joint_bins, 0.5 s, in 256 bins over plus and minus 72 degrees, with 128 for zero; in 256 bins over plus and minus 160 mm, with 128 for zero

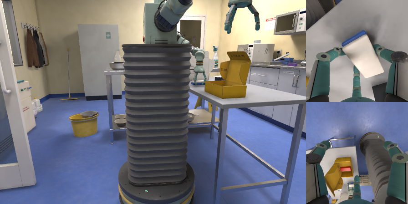R joints 141 67 -116 126 -103 119 46, 335 -328 1179, 0 0 -100, -87 50 0, 138, tips 0 -77 146, 66 39 147, -67 39 147. L joints 84 64 -118 106 -122 69 122, 408 386 829, 0 0 -100, -10 100 0, 63, tips 0 51 147, 29 -18 146, -29 -18 146. Torso joints 423. Base. Camera -108 -1169 1071, 7 97 -25, 100 -8 -1

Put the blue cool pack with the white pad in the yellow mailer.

128 128 128 128 128 128 128 248 128 128 128 128 128 128 128 128 128 149 131 128 141 132 149 124 87 128 128 128 128 128 128 128 128 128 128 128 128 128
